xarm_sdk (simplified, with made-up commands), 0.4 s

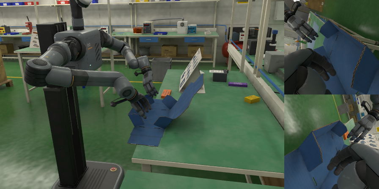R 455 -219 890, 50 9 -86, -16 99 1, 43, tips 17 17 123, 26 76 125, 6 77 125, -15 77 121. L 461 86 889, 55 -6 -83, 8 100 -1, 44, tips 17 -16 124, 26 -76 125, 6 -77 125, -15 -77 121. Base. Camera 666 -1320 1413, -18 92 -35, 98 19 -2
right.set_servo_cartesian([455.3, -219.5, 890.0, 179.5, 30.5, -171.2])
right.set_gripper_position(382)
right.move_thumb(16.5, 16.8, 123.4)
right.move_index(26.2, 76.3, 124.6)
right.move_middle(5.6, 76.7, 124.8)
right.move_ring(-15.3, 77.2, 120.7)
left.set_servo_cartesian([460.9, 86.1, 889.3, -179.3, 33.5, 175.5])
left.set_gripper_position(386)
left.move_thumb(16.9, -16.4, 123.6)
left.move_index(26.2, -76.3, 124.7)
left.move_middle(5.6, -76.9, 124.7)
left.move_ring(-15.3, -76.9, 121.2)
base.move(0.0, 0.0, 0.0)

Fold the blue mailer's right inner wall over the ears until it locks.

right.set_servo_cartesian([432.6, -299.7, 898.5, 170.5, 16.7, -174.3])
right.move_thumb(17.0, 17.2, 123.2)
right.move_index(26.3, 76.0, 124.6)
right.move_middle(5.6, 76.8, 125.0)
right.move_ring(-15.4, 77.9, 121.4)
left.set_servo_cartesian([447.1, 71.8, 912.5, -179.3, 26.0, 191.3])
left.move_thumb(17.0, -16.5, 123.6)
left.move_index(26.7, -76.2, 124.7)
left.move_middle(5.6, -77.1, 124.7)
